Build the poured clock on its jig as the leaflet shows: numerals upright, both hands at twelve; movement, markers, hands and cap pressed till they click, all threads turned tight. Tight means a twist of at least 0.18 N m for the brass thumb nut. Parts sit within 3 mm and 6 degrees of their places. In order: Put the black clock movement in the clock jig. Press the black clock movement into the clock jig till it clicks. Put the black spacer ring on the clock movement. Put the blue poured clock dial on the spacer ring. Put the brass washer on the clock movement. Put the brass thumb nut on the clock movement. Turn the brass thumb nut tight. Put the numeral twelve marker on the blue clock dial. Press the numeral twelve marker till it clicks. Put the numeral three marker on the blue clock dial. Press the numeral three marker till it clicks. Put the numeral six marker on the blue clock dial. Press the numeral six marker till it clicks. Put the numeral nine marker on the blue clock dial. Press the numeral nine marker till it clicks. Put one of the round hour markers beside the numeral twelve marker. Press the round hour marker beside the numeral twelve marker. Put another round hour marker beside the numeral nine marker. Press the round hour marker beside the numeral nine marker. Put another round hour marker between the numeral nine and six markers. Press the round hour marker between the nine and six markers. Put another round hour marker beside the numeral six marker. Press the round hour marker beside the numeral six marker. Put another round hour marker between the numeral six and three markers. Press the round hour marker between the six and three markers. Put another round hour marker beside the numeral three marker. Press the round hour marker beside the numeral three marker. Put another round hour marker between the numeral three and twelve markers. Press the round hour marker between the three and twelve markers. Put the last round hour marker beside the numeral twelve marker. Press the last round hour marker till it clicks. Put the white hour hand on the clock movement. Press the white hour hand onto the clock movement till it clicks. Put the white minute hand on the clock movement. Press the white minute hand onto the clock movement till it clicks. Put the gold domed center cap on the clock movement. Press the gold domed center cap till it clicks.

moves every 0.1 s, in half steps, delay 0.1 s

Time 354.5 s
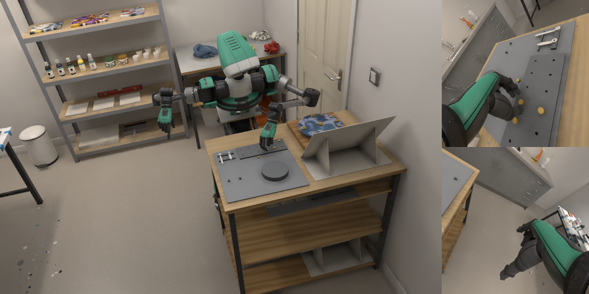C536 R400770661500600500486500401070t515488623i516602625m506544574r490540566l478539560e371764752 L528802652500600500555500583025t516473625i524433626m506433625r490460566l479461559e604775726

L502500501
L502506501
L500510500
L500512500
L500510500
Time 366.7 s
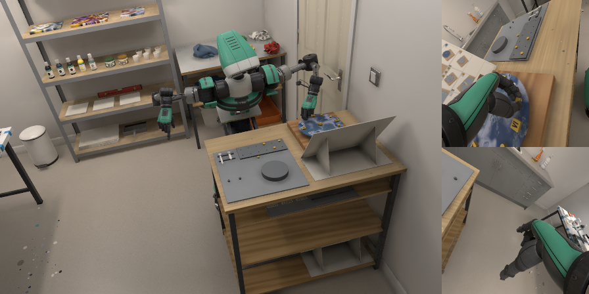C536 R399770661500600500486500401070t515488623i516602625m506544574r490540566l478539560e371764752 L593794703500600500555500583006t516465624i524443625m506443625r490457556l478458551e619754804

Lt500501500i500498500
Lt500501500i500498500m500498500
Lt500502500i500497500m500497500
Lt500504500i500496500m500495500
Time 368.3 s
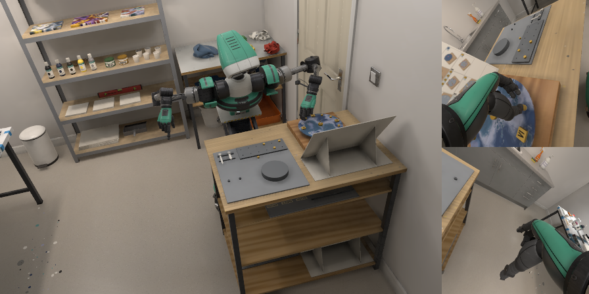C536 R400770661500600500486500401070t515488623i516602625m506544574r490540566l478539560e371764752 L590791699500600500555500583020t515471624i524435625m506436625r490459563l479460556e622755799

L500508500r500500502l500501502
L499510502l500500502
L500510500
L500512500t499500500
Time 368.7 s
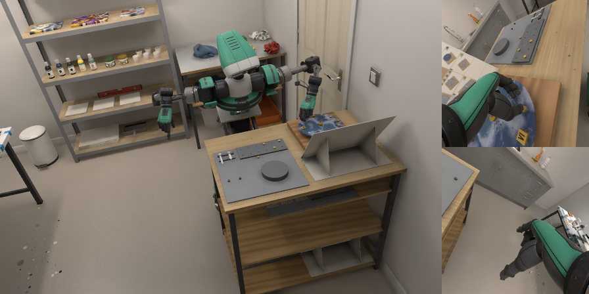C536 R399769662500600500486500401070t515488623i516602625m506544574r490540566l478539560e371764752 L590792698500600500555500583020t515471624i524435625m506436625r490459565l478461559e622755798

L500516500t499500501l501500500
L500518500
L502518501
hold
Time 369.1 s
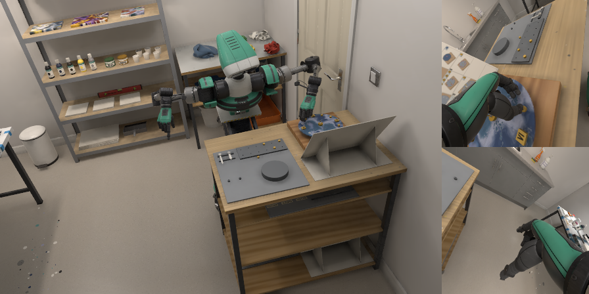C536 R399770662500600500486500401070t515488623i516602625m506544574r490540566l478539560e371764752 L590792698501600500555500583020t515471624i524435625m506436625r490459565l479461559e622755798

Lt500501501
L501518498t500502501
hold
hold
L501506498t500502500
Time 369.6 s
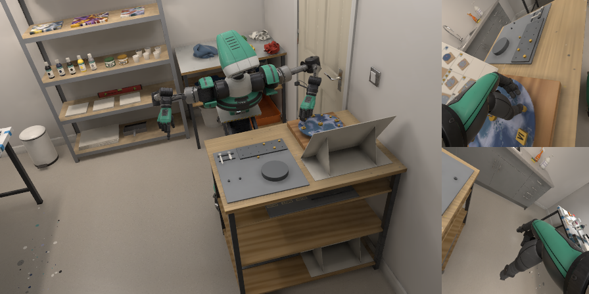C536 R399770662500600500486500401070t515488623i516602625m506544574r490540566l478539560e371764752 L590792698501600500555499583020t515470624i524435625m506436625r490459565l479461559e622755798

L499494497
L485486491499502502500t500503500
L466482482497504501500t500504500i500498500m500498500
L438488468498508499500t500502500
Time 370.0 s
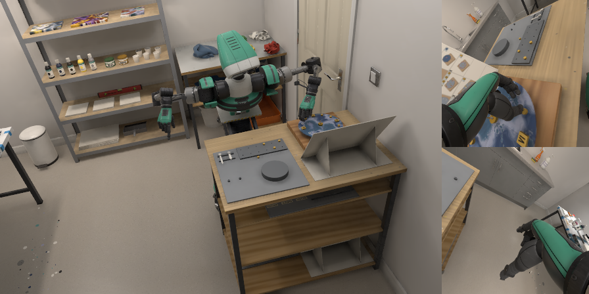C536 R400769661500600500486500401070t515488623i516602625m506544574r490540566l478539560e371764752 L588791697500600501556500583022t515473624i524435625m506435625r490459565l479461559e622756797

L415496455500510500500t501500500r500501501
L403500448500512500500t500499500
L399500446500512500500t500499500
L399500448500512500500
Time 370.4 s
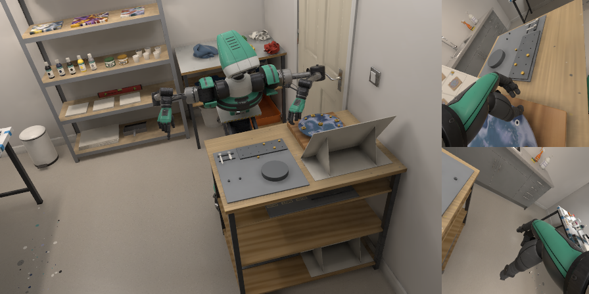C536 R400769661500600500486500401070t515488623i516602625m506544574r490540566l478539560e371764752 L570790688500600500562499578025t515474624i524433625m506434625r490460566l479461559e626762780

L398500450500512500500e484530380
L398500450498512499500
L399500448498512499500
L399500448497512501500
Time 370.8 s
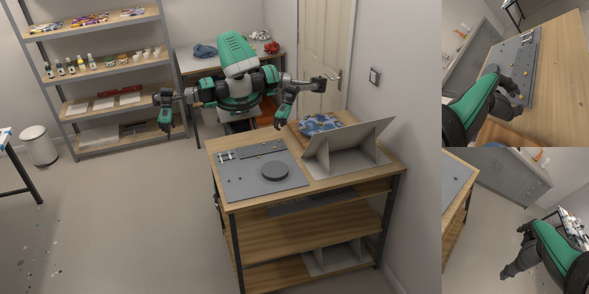C536 R400770661500600500486500401070t515488623i516602625m506544574r490540566l478539560e371764752 L549790678501600501569499573025t515473624i524433625m506434625r490460566l479461559e622770754

L402506450499512502500
L415528455499510502500
L431548463497508501500
L459554479e479518479
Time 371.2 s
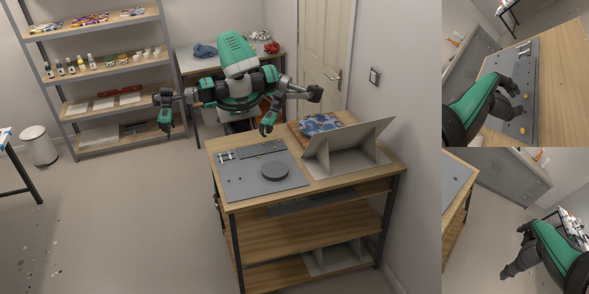C536 R399770661500600500486500401070t515488623i516602625m506544574r490540566l478539560e371764752 L529794668500600501574499567025t515473624i524433625m506434625r490460566l479461559e611773733

L486548493e496512500
L500530500
L502514501500500500500
hold
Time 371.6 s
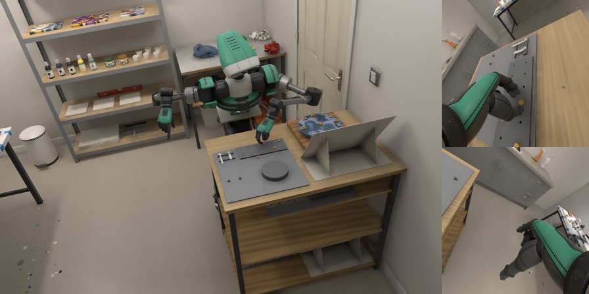C536 R400769662500600500486500401070t515488623i516602625m506544574r490540566l478539560e371764752 L525802666500600500575500566025t515473624i524433625m506434625r490460566l479461559e608776731

hold
L502500501
hold
hold
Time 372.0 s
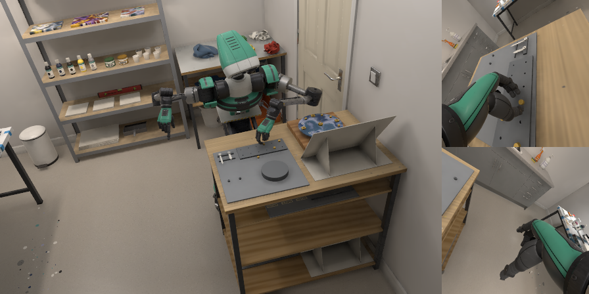C536 R399770661500600500486500401070t515488623i516602625m506544574r490540566l478539560e371764752 L525802666500600500575500566025t515473624i524433625m506434625r490460566l479461559e608776731

L500500500
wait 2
L500502500
L500506500
L500510500
L500512500
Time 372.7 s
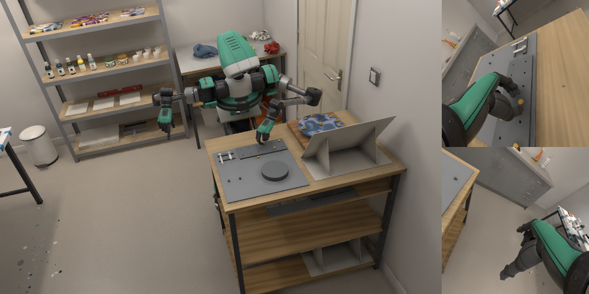C536 R400770661500600500486500401070t515488623i516602625m506544574r490540566l478539560e371764752 L526803666500600500575500566025t515473624i524433625m506434625r490460566l479461559e608777731

L500512500
L500510500
L500508500
L502508501
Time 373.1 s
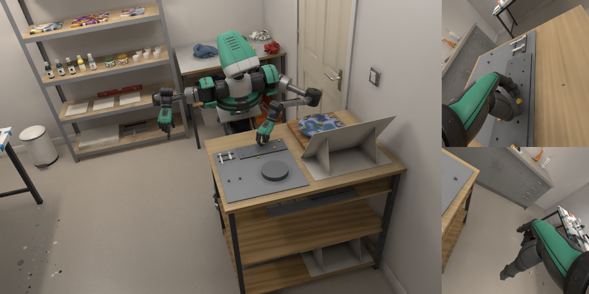C536 R400770661500600500486500401070t515488623i516602625m506544574r490540566l478539560e371764752 L525805666500600500575500566025t515473624i524433625m506434625r490460566l479461559e609778731

L502508501
L500508500
L500500500
hold
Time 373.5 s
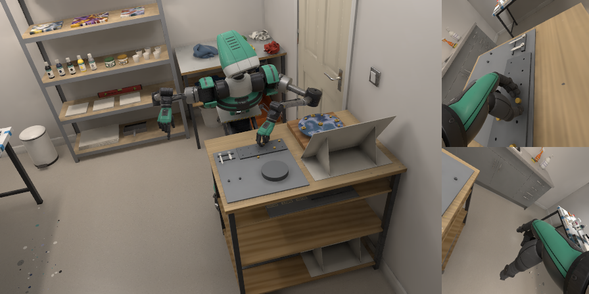C536 R400769662500600500486500401070t515488623i516602625m506544574r490540566l478539560e371764752 L526806666500600500575500566025t515474624i524433625m506434625r490460566l479461559e609778732

hold
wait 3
Lt500498500m500501500
Lt500495500i500503500m500504500
hold
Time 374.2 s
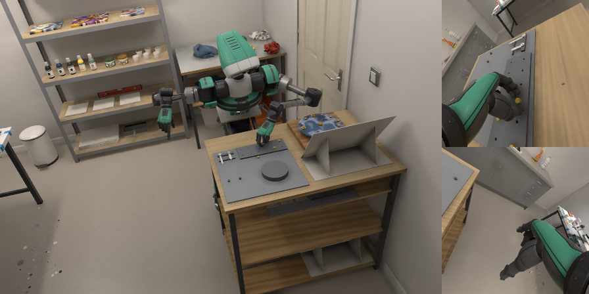C536 R400770661500600500486500401070t515488623i516602625m506544574r490540566l478539560e371764752 L526806666500600500575500566024t515473625i524433625m506434625r490460566l479461559e609778732

Lt500494500i500503501m500504501
Lt500495499i500504500m500504500
Lt500495500i500505500m500505500
Lt500496500i500506500m500505500
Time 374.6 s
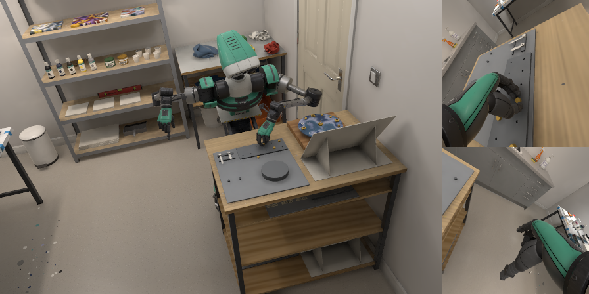C536 R400770661500600500486500401070t515488623i516602625m506544574r490540566l478539560e371764752 L526806666500600500575500566013t515467624i524438625m506440625r490460566l479461559e609778732

Lt500501500i500505500
Lt500497499i500500499m500501499r500500499
Lt501492497i499501499m500503498r500500497l500500498
Lm500502498
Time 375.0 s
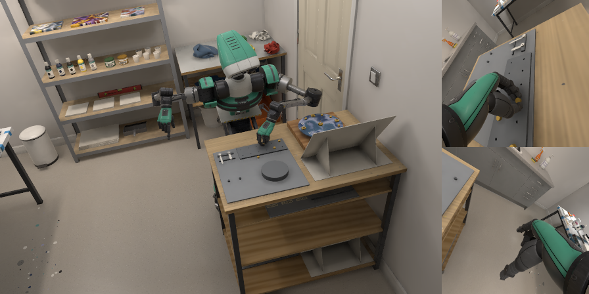C536 R400770661500600500486500401070t515488623i516602625m506544574r490540566l478539560e371764752 L526806666500600500575500566008t515466624i524442625m506442625r490460566l479461559e609778732

Lt500495499m500502499r500500497l500500497
Lm500503499r500500497
Lt500495499m499504499r500500497l501499498
Lt500494498i500502499r500500497l501499498
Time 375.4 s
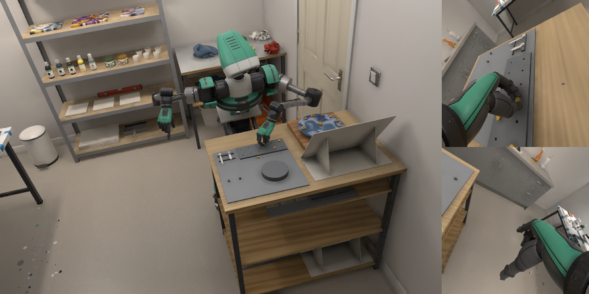C536 R400770661500600500486500401070t515488623i516602625m506544574r490540566l478539560e371764752 L526806666500600500575500566007t516464624i523442625m507442625r491460562l479461556e609778732

Lt500493498m500504498r500500497l500499498
L500492500i500502499l500500498
L500484500
L500468500r499499499l500499498
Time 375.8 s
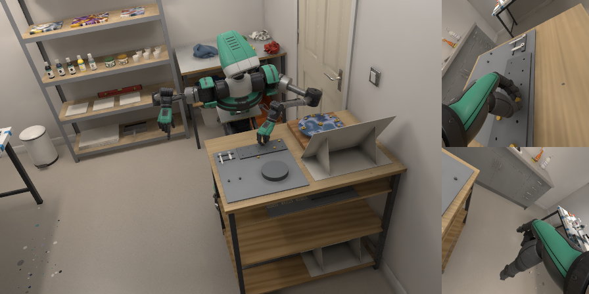C536 R400770661500600500486500401070t515488623i516602625m506544574r490540566l478539560e371764752 L526805666500600500575500566006t516464624i523443624m507442625r491460559l479460553e609778732

L500456500
L511438505
L525426512t499494498r500499499
L554438526
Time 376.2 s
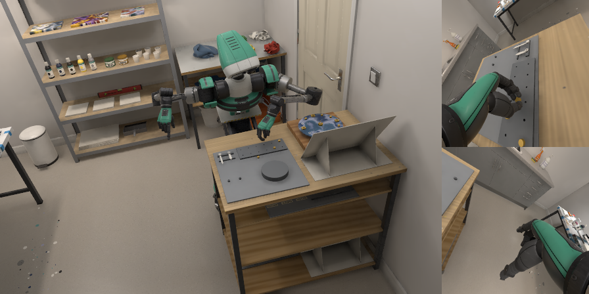C536 R399770661500600500486500401070t515488623i516602625m506544574r490540566l478539560e371764752 L528793667500600500575500566006t516464624i523443624m507442625r490459558l478459552e609773731

L583466539t499493498i500503500m499505499r500499499
L600488545t500491497i499503499m499506498r500499499
L604496547t500490497i499504499e551488599
L603500549r500499499
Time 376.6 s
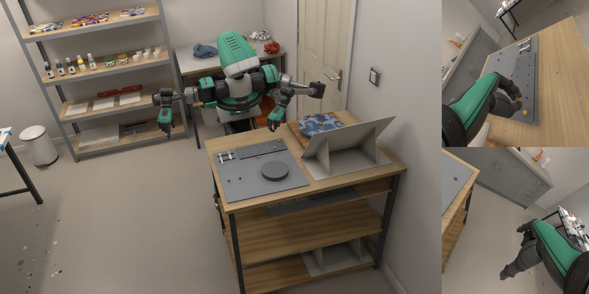C536 R400770661500600500486500401070t515488623i516602625m506544574r490540566l478539560e371764752 L544788674500600500575500566005t515464624i523443625m506442625r490458557l478459552e617772742

L601500548r500499499
L602502546m500506497
L604502547
L600502545
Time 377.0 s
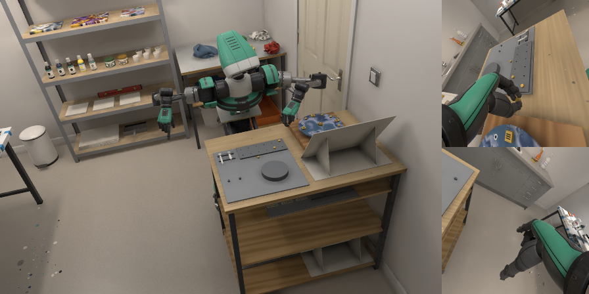C536 R400770661500600500486500401070t515488623i516602625m506544574r490540566l478539560e371764752 L566788683500600500575500566005t515463624i523443625m506443625r490457556l478459551e624768763

L595502542
L572508534502500501500
L545514521
L523514508
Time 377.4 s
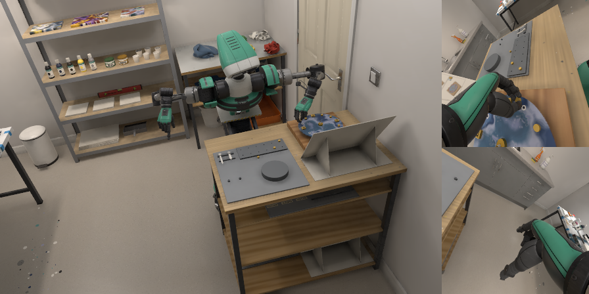C536 R400769662500600500486500401070t515488623i516602625m506544574r490540566l478539560e371764752 L583790691500600500575500566005t515463624i523443625m506443625r490457556l478459551e626762782

L510508502
hold
Lt499491497l500499499
hold
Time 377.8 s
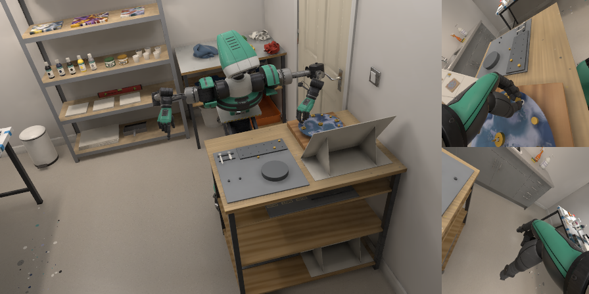C536 R400770661500600500486500401070t515488623i516602625m506544574r490540566l478539560e371764752 L585791692500600500575500566005t515463624i523443625m506443625r490457556l478459551e625761784

hold
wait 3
L501500503
L503504504
L503508504
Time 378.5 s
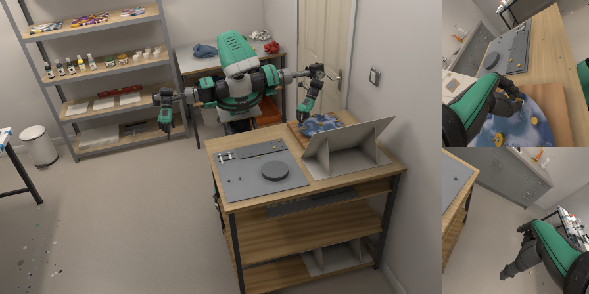C536 R400770661500600500486500401070t515488623i516602625m506544574r490540566l478539560e371764752 L585791692500600500575500566005t515463624i523443625m506443625r490457556l478458551e625761784

L501510503
L502510501
L500508500
L500508500
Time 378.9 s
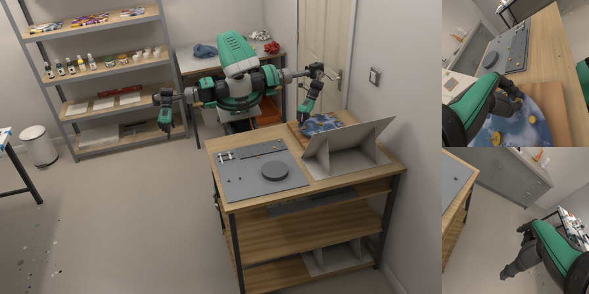C536 R400770661500600500486500401070t515488623i516602625m506544574r490540566l478539560e371764752 L586793692500600500575500566005t515463624i523443625m506443625r490457556l478458551e625760785

L500510500
L502508501
hold
hold
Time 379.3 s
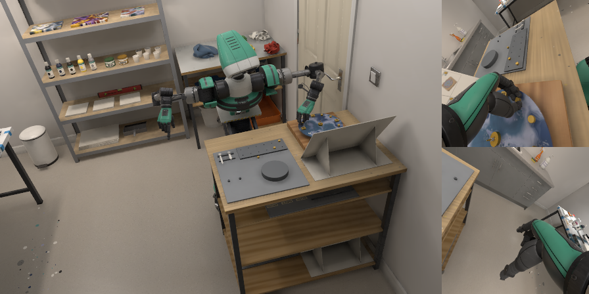C536 R399770662500600500486500401070t515488623i516602625m506544574r490540566l478539560e371764752 L586795692500600500575500566005t515463624i523443625m506442625r490457556l478458551e625760786

L500502500t498492498
L500500500t499494498m500504498
Lt500498499i500501499m500502499
L502500501t501500500i500499500m500499500
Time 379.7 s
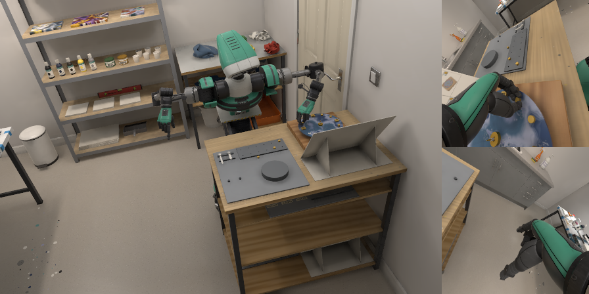C536 R399770661500600500486500401070t515488623i516602625m506544574r490540566l478539560e371764752 L586794692500600500575500566006t515464624i523444625m506442625r490457556l478458551e625760786

Lt500501500i500498500m500499500
Lt500501500i500498500m500498500
L500500500t500502500i500497500m500498500
Lt500505500i500494500m500494500r500501502l500501501
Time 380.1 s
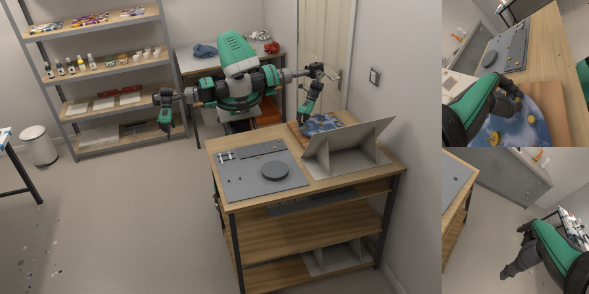C536 R400770661500600500486500401070t515488623i516602625m506544574r490540566l478539560e371764752 L586795692500600500575500566009t515466624i523441624m506440625r490457556l478458551e625760786

Lt500506500i500495501r500503503l501503503
Lt500506500r500502506l501502505
Lt500504500r500501504l500501503
L500498500t500501500i500499500r500500503l500499504
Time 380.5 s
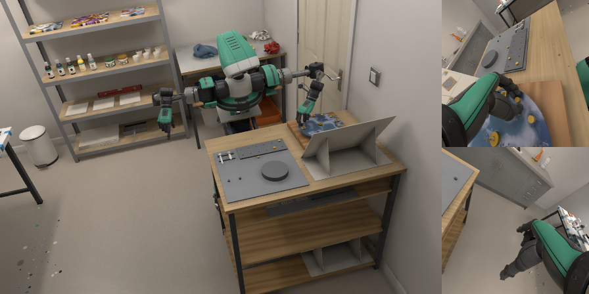C536 R400770661500600500486500401070t515488623i516602625m506544574r490540566l478539560e371764752 L586795692500600500575500566021t515472624i523436625m506435625r490460560l479460555e625760786

L500486500t500499500r500500502l500500503
L498476499r500500502
L495480496r500500502l500500502
L492490489r500500502l500500501
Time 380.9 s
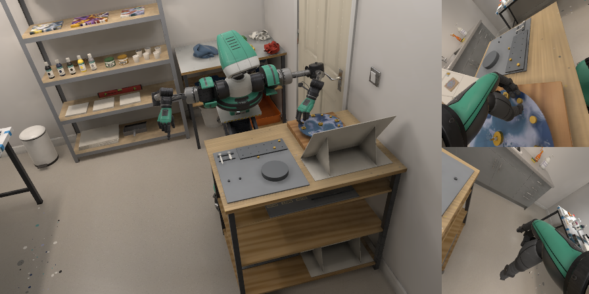C536 R400770661500600500486500401070t515488623i516602625m506544574r490540566l478539560e371764752 L586792692500600500575500566021t515471624i523435625m506435625r490460563l478460558e625761785

L484498482r500500502
L478502476r500500502l501501501
L484504483
L494506495
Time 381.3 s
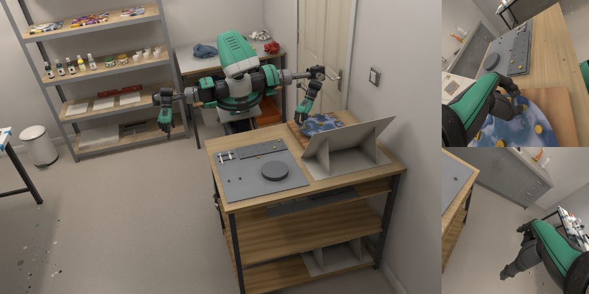C536 R400770661500600500486500401070t515488623i516602625m506544574r490540566l478539560e371764752 L582791688500600501575500566021t515471624i523435625m506435625r490460566l479461559e626763780

L500508500
L501510503
L500510500
L500512500
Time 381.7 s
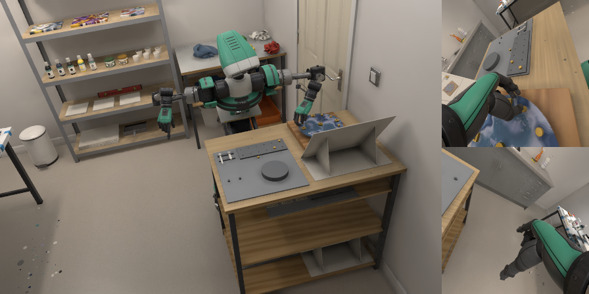C536 R399769662500600500486500401070t515488623i516602625m506544574r490540566l478539560e371764752 L582792688500600500575500566020t515470624i523435625m506435625r490460566l479461560e626764779

L500516500t500501501
L502518501
Lt499502501
hold
